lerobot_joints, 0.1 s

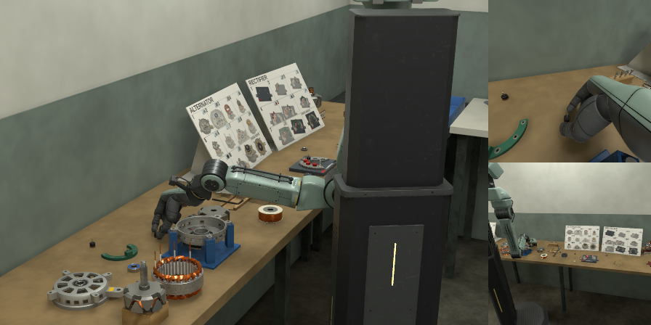R joints -80 5 96 -25 -61 76, 237 564 22, -12 46 -88, 95 30 2, 15, tips 20 32 148, 20 80 150, 8 53 90, -13 49 80. Torso joints 725. Base. Camera -1744 479 884, 95 -8 -32, -8 -100 0
{"j1.pos": -79.7, "j2.pos": 4.5, "j3.pos": 95.9, "j4.pos": -25.1, "j5.pos": -60.7, "j6.pos": 76.1, "grip.pos": 13, "thumb_x.pos": 19.6, "thumb_y.pos": 32.0, "thumb_z.pos": 148.2, "index_x.pos": 20.1, "index_y.pos": 80.3, "index_z.pos": 150.4, "middle_x.pos": 8.1, "middle_y.pos": 52.5, "middle_z.pos": 89.6, "ring_x.pos": -13.4, "ring_y.pos": 48.9, "ring_z.pos": 79.5, "t1.pos": 725.4, "forward.pos": 0.0, "left.pos": 0.0, "turn_left.pos": 0.0}

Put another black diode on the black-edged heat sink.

{"j1.pos": -79.7, "j2.pos": 4.5, "j3.pos": 95.5, "j4.pos": -25.2, "j5.pos": -60.3, "j6.pos": 76.4, "grip.pos": 13, "thumb_x.pos": 19.5, "thumb_y.pos": 31.8, "thumb_z.pos": 148.2, "index_x.pos": 20.1, "index_y.pos": 80.2, "index_z.pos": 150.2, "middle_x.pos": 7.9, "middle_y.pos": 52.9, "middle_z.pos": 89.3, "ring_x.pos": -13.4, "ring_y.pos": 48.4, "ring_z.pos": 79.0, "t1.pos": 725.4, "forward.pos": 0.0, "left.pos": 0.0, "turn_left.pos": 0.0}
